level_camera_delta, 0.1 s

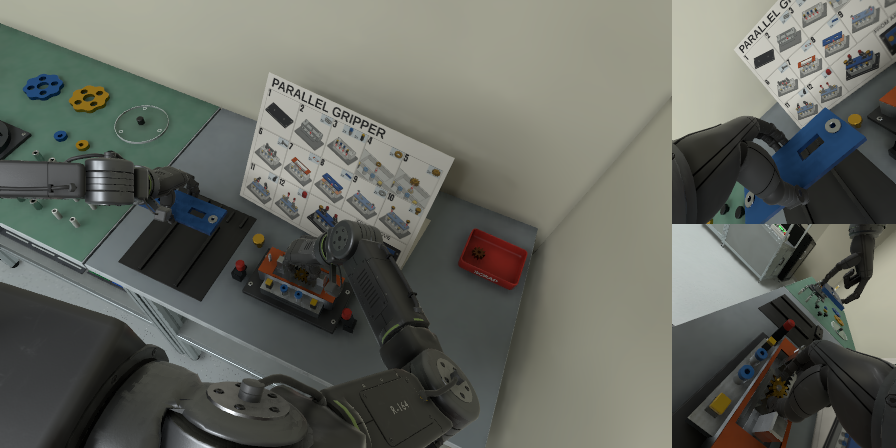R -25 819 407, 0 100 0, -92 0 39, 14, tips 13 21 104, 13 58 105, 6 38 53, -8 36 47, -18 35 43. L -262 728 504, 0 100 0, -42 0 -91, 54, tips 13 -4 105, 20 -71 105, 5 -71 105, -9 -36 47, -18 -35 43. Base. Camera 876, 5 84 54, 100 -6 0

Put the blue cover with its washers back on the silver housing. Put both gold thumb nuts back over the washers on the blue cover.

R500477499500500500501t500500500i500501499m500500500r500500500l500500500 L500499500500500500485t501473497i499513498m499514497r500501500l500500500 B500500500
